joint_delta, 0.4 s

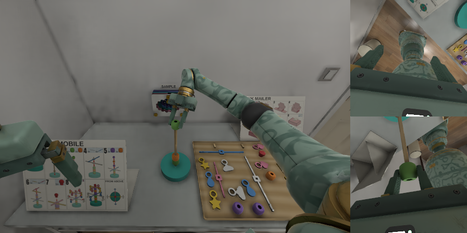R joints 81 41 -59 69 -119 141 37, 493 -229 302, -39 55 -74, -82 -57 1, 36. L joints 142 36 -106 123 158 -98 109, 326 124 398, 0 0 -100, 0 -100 0, 110. Torso joints 361. Base. Head -27 34. Camera 136 -41 616, 73 -38 -57, -46 -89 0

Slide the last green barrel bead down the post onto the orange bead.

R488499502501501488502490 B500500500
